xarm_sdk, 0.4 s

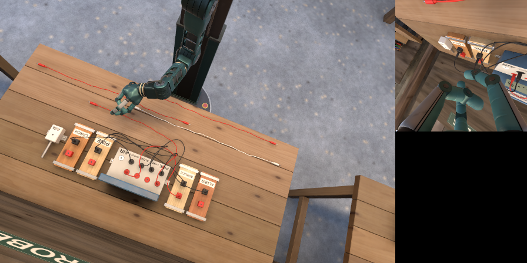R 445 -205 157, 73 -49 -47, 57 82 3, 25, tips 0 29 107, 14 8 152, -14 8 153. Base. Camera 728 119 1194, -31 5 -95, -34 93 16
arm.set_servo_cartesian([445.3, -205.0, 157.2, 176.8, 61.7, 142.6])
arm.set_gripper_position(142)
arm.move_thumb(0.0, 29.4, 106.6)
arm.move_index(13.9, 8.0, 152.4)
arm.move_middle(-14.3, 8.3, 152.5)
base.move(0.0, 0.0, 0.0)

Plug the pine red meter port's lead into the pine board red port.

arm.set_servo_cartesian([416.5, -280.3, 130.8, 214.5, 43.2, 171.2])
arm.set_gripper_position(141)
arm.move_thumb(0.0, 29.3, 106.6)
arm.move_index(14.1, 7.9, 152.1)
arm.move_middle(-14.1, 8.5, 152.6)
